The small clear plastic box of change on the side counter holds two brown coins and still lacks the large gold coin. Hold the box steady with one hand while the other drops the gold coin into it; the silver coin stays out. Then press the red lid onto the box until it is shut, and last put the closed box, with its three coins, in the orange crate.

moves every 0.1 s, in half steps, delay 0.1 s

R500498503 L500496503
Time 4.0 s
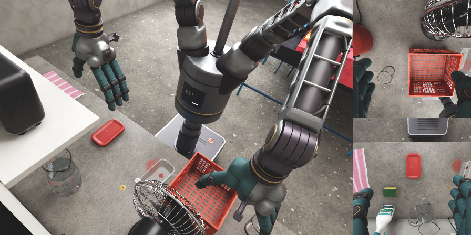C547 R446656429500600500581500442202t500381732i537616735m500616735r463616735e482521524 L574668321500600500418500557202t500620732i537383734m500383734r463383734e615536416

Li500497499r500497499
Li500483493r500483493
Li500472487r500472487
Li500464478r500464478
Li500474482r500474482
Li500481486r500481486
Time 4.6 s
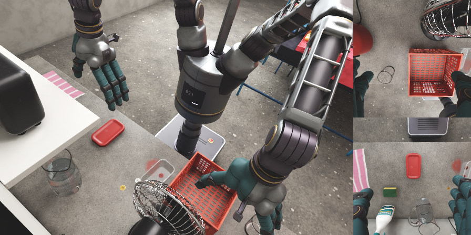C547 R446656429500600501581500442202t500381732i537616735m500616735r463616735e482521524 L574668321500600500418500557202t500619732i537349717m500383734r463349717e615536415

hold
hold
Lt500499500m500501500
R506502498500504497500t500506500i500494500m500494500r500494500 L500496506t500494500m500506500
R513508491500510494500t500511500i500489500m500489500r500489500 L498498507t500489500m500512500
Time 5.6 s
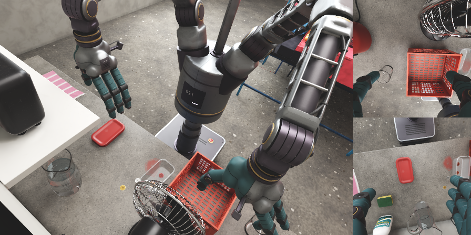C547 R455663422514599502568492427190t500389732i537607735m500607735r463607735e478527514 L573670323500600500417500555171t500604733i537336707m500404735r463336707e615535417

R545534466501532477500t500506502i500496501m500496501r500496501 L486506526500492500500t500493499m500511500
R545534466501530477500t500516504i500491502m500491502r500491502 L484508527500492500500t500492499m500512500
R545536466500530479500t500500499i500500499m500499500r500499500 L484510530500492500500t500491500m500513500
R545536466500530479500t500504500i500497500m500497500r500497500 L482510531500492500500t500491500m500512500
R546536465499532477500t500494497i500504499m500504499r500504499 L481510533500492500500t500491500m500512500
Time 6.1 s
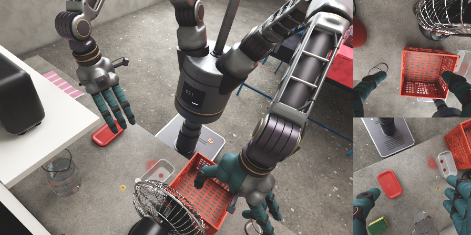C547 R467673412532595498543484411176t500397734i537602735m500601735r463601735e473535505 L569673330500600500413500549141t500592732i537336707m500423734r463336707e613533419

R545534466500532476500t500496498 L482510531500492500500t500491500m500512500
R545536466500532476500 L482512531500490500500t500490500m500512500
R545536466500530479500 L482510531500490500500t500489500m500512500
R545536466500530479500 L484510533500492500500t500489500m500512500
R546534468500532479500 L482510531500492500500t500489500m500512499
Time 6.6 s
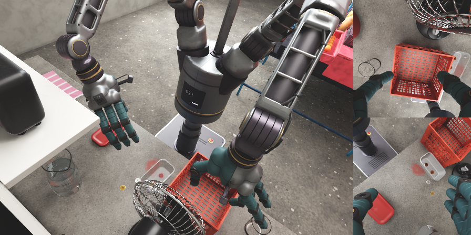C547 R479682402548587490514481403183t500393732i537604735m500604735r463604735e468544498 L565677337500600500409500542109t500578732i537336707m500442734r463336707e611531422

R546534468499532477500 L482512531500492500500t500490500m500512492
R546536468499532477500 L482512531501492502500t500489500m500512485
R546536468500532476500 L482512531501492502500t500488500m500511479
R546536468501532477500 L482512531500490500500t500488500m500511485
R546534468500532479500e476542484 L482512531500490500500t500488500m500508492
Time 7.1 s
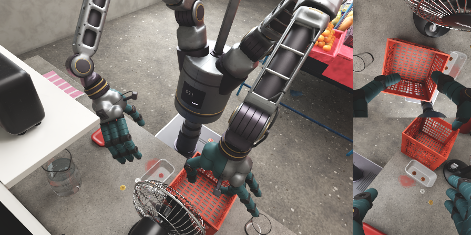C547 R491692392559577476483484403183t500393732i537604735m500604735r463604735e462553495 L560681344500600500406500535071t500562732i537336707m500463715r463336707e609529423

R549536468500532479500 L484510530500492500500t500488493m500502498
R549536468500532479500 L487506527500494500500t500488486m500502499
R547536469500532479500 L489506523500494500500t500489482
R547534469500532479500 L487504519t500489482
R546534470500532479500 L493504517500496500500t500490489m500501500
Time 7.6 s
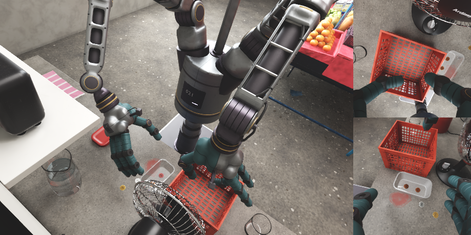C547 R503701382564566461455492411183t500393732i537605735m500604735r463604735e456563493 L557684350500600499404500528045t500542716i537336707m500468710r463336707e606528425

R544532472500530479500 L495502512t500496502i500503502m500507498r500503502
R535524480500524484500 L498500510500498500500t500506506i500500499m500501500r500500499
R524514487499516490500 L495498507t500502499i500499499m500499501r500499499
R510504496 Lt500499496
Lt500496496
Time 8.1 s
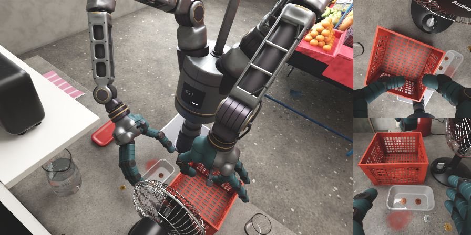C547 R512708375564558449437500422183t500393732i537604735m500604735r463604735e449573493 L556685352500600499403500526040t500538711i537336706m500470710r463336706e606528426

Lt500496498
hold
hold
Lt500499500
L501496504
R503494503 L501494504
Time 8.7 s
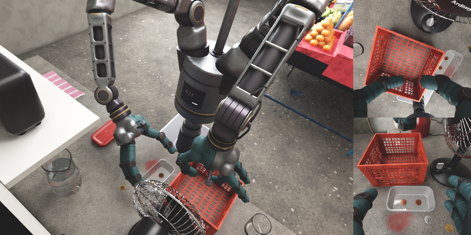C547 R512708375563558449437500422183t500393732i537604735m500604735r463604735e449573493 L556685352500600500404500526036t500534708i537336706m500470711r463336706e606528426

R503492503 L501494504
L501494504
hold
hold
R501508502t500502500i500498500m500498500r500498500
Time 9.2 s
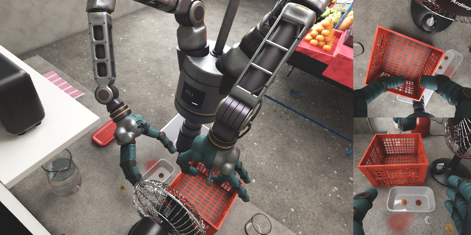C547 R512708375563558449437500422183t500393732i537604735m500604735r463604735e449573494 L556685353500600500404500526036t500534708i537336706m500470711r463336706e606528426

R507522502499502498500
R513542499
R517556498500504500500
R513558499
R508550501e491550484
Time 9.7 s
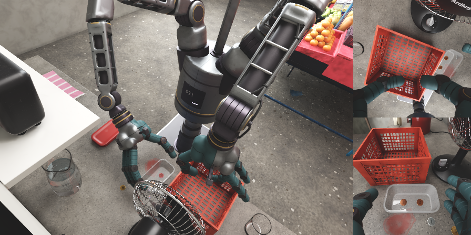C547 R515719374563558448436500423179t500395732i537602735m500602735r463602735e446583491 L556685353500600500404500526036t500534708i537336706m500470711r463336706e606528426

R503538503e494540487
R501528504e496530490
R500514503e499518493 L500496503
Re500510494
R501496502
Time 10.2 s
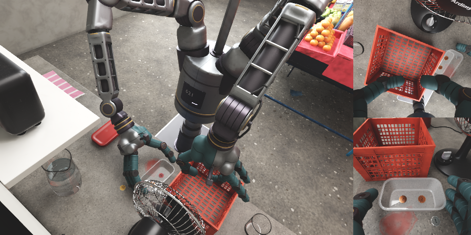C547 R515726374563557448436500423179t500395732i537602735m500602735r463602735e444589490 L556685353500600500404500526036t500534708i537336706m500470711r463336706e606528426

hold
hold
hold
Rt500502500i500497500m500498500r500498500
Rt500507500i500492500m500492500r500492500
Rt500511500i500488500m500489500r500489500
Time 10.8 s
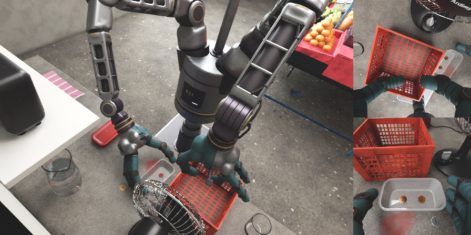C547 R515726374563558448436500423173t500397732i537599735m500599735r463599735e444589490 L556685353500600500404500526036t500534708i537336706m500470711r463336706e606528426

Rt500510500i500488500m500489500r500489500
Rt500507500i500488500m500489500r500489500
Rt500497500i500495500m500502500r500496500
Rt500493500i500496500r500496500
Rt500500501i500499500m500498500r500500499
Rt500506501i500497500m500494500r500497500
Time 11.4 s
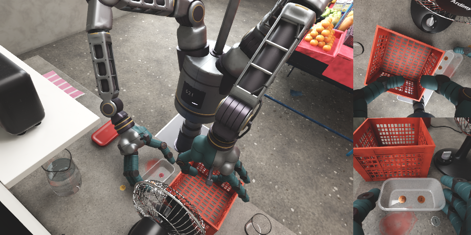C547 R515726374563558448436500423164t500400732i537584735m500593735r463586735e444589490 L556685353500600500404500526036t500534708i537336706m500470711r463336706e606528426

Rt500511501i500495500m500492500r500496500
Rt500510501m500493501r500495501
Rt500509500i500495500m500491500r500495500
hold
Rt500508501m500490501
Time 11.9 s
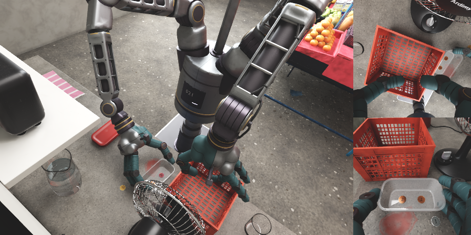C547 R515726374563558448436500423156t500405732i537578734m500590734r463583735e444589490 L556685353500600500404500526036t500534708i537336706m500470711r463336706e606528426

hold
hold
R498484507 L485500510
R495472515 L465502518
R485470537 L431508531500500500500
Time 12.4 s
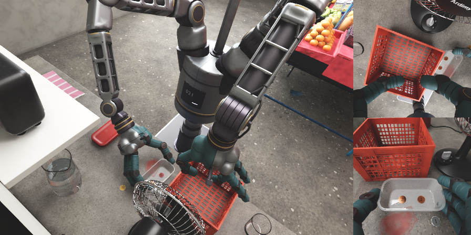C547 R515724375562558447436500423156t500405732i537577734m500590734r463583734e444587491 L554685353500600500404500526036t500534708i537336706m500470711r463336706e604528426

R476480561 L408510541e445518492
R468492576t500511500i500496500m500489500r500494500 L391514548
R469496580e476490548 L388514548
R471498579e479490545 L386514546
R474498576t500509501i500500501m500491501e482494540 L391516545
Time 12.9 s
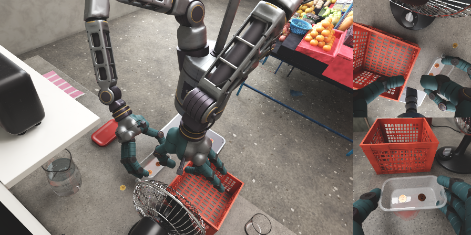C547 R509721391562558447435499424152t500407731i537575734m500588734r463581734e438582505 L530689364501600500403501526036t500534708i537336706m500470711r463336706e588532426

R479504564t500507501i500502500m500492501r500497500e485498532 L394516545500500503500
R483510550t500506501m500493501e489506518 L392516547
R491516532t500505501i500503500r500498501e493514504 L391516545
R496518520m500494501e496516495 L392520541
R501512510t500504501e501514489 L397534529
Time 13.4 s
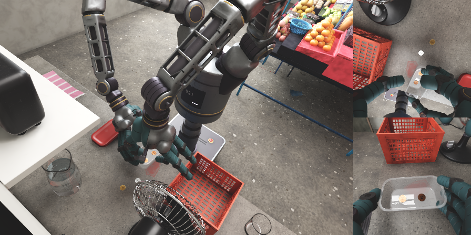C547 R504724404562557447435500424153t500406731i537576735m500588734r463581734e434583513 L502694375501600500403501525036t500534708i537336706m500470711r463336706e569538429

Rt500505501r500498500e504506489 L404550509
Rt500506501i500500499m500493501 L429568477
Rt500508501i500499500m500491501r500497500 L454582450
L479588431
Rm500492500 L491584429
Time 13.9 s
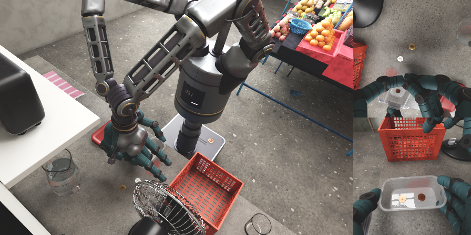C547 R503726404562558447435500424153t500406731i537576734m500588734r463581735e434583512 L482710372503600501403502526036t500534708i537336706m500470711r463336706e552558423

Rm500493500 L497564442
R503496503 L501542462
Rt500507501i500501500r500498500 L504516480
L505502493
Rt500506501
